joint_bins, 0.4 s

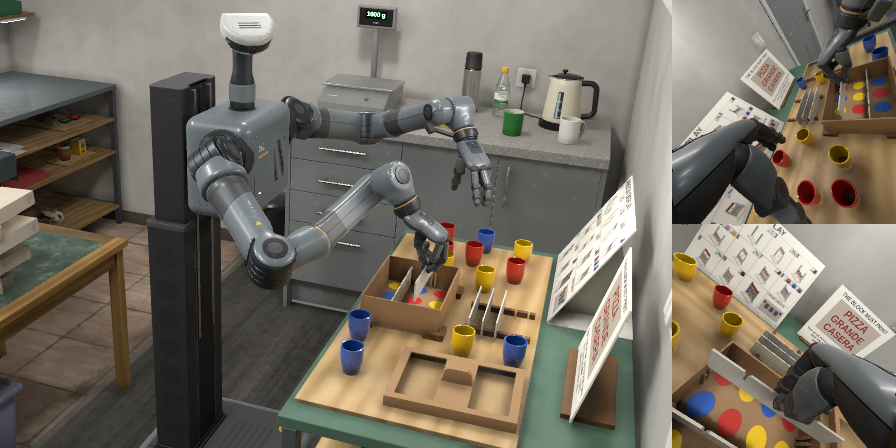R joints 45 44 -47 121 32 -95 67, 559 -88 127, -3 -1 -100, 100 -4 -3, 0, tips 17 38 123, 24 51 125, 6 51 124, -14 43 56. L joints 45 65 -25 110 83 -75 0, 595 206 212, -1 0 -100, -70 72 1, 96, tips 17 13 122, 29 -106 123, 6 -107 125, -13 -40 67. Torso joints 635. Base. Camera 824 -1721 878, -27 89 -37, 95 31 5

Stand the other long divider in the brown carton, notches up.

119 130 131 128 127 139 128 0 128 128 128 128 128 128 128 128 128 128 128 128 128 128 128 128 128 128 128 255 128 128 128 128 128 128 128 128 128 128 128 128 128 128 128 128
